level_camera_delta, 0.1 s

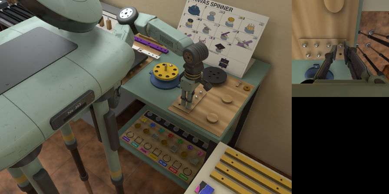R 170 786 750, 0 100 0, -62 0 -79, 20. Base. Camera 836, -1 71 70, 100 1 0

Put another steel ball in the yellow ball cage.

R500507500500500500500 B500500500
